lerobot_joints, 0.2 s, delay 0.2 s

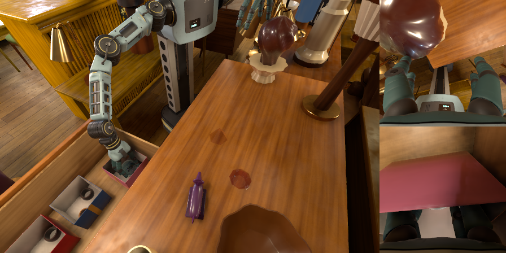R joints 59 80 -99 50 -48 48 31, 390 -662 670, 28 8 -96, -21 98 2, 60, tips 18 -50 134, 19 26 141, -19 20 141, -19 -44 136. L joints 135 2 -107 64 -43 98 -31, 444 -30 1107, 0 0 -100, 0 -100 0, 112, tips 19 66 131, 19 -66 131, -19 -66 131, -19 66 131. Torso joints 590. Camera 846 -686 1371, -49 40 -77, 65 76 -3
{"right_j1.pos": 59.1, "right_j2.pos": 80.2, "right_j3.pos": -98.7, "right_j4.pos": 50.2, "right_j5.pos": -48.2, "right_j6.pos": 48.0, "right_j7.pos": 30.5, "right_grip.pos": 54, "right_thumb_x.pos": 17.8, "right_thumb_y.pos": -49.7, "right_thumb_z.pos": 134.2, "right_index_x.pos": 18.6, "right_index_y.pos": 26.4, "right_index_z.pos": 141.1, "right_middle_x.pos": -18.6, "right_middle_y.pos": 19.7, "right_middle_z.pos": 141.1, "right_ring_x.pos": -18.6, "right_ring_y.pos": -44.5, "right_ring_z.pos": 135.8, "left_j1.pos": 134.9, "left_j2.pos": 1.6, "left_j3.pos": -107.3, "left_j4.pos": 64.1, "left_j5.pos": -43.5, "left_j6.pos": 97.8, "left_j7.pos": -31.4, "left_grip.pos": 100, "left_thumb_x.pos": 18.6, "left_thumb_y.pos": 66.1, "left_thumb_z.pos": 131.0, "left_index_x.pos": 18.6, "left_index_y.pos": -66.1, "left_index_z.pos": 131.0, "left_middle_x.pos": -18.6, "left_middle_y.pos": -66.1, "left_middle_z.pos": 131.0, "left_ring_x.pos": -18.6, "left_ring_y.pos": 66.1, "left_ring_z.pos": 131.0, "t1.pos": 590.2}

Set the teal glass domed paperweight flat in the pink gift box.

{"right_j1.pos": 59.2, "right_j2.pos": 80.1, "right_j3.pos": -98.8, "right_j4.pos": 50.0, "right_j5.pos": -48.4, "right_j6.pos": 48.1, "right_j7.pos": 30.7, "right_grip.pos": 54, "right_thumb_x.pos": 17.8, "right_thumb_y.pos": -50.7, "right_thumb_z.pos": 136.4, "right_index_x.pos": 18.6, "right_index_y.pos": 25.4, "right_index_z.pos": 141.1, "right_middle_x.pos": -18.6, "right_middle_y.pos": 18.7, "right_middle_z.pos": 141.0, "right_ring_x.pos": -18.6, "right_ring_y.pos": -55.3, "right_ring_z.pos": 133.8, "left_j1.pos": 134.9, "left_j2.pos": 1.6, "left_j3.pos": -107.3, "left_j4.pos": 64.0, "left_j5.pos": -43.5, "left_j6.pos": 97.9, "left_j7.pos": -31.4, "left_grip.pos": 100, "left_thumb_x.pos": 18.6, "left_thumb_y.pos": 66.1, "left_thumb_z.pos": 131.0, "left_index_x.pos": 18.6, "left_index_y.pos": -66.1, "left_index_z.pos": 131.0, "left_middle_x.pos": -18.6, "left_middle_y.pos": -66.1, "left_middle_z.pos": 131.0, "left_ring_x.pos": -18.6, "left_ring_y.pos": 66.1, "left_ring_z.pos": 131.0, "t1.pos": 590.1}
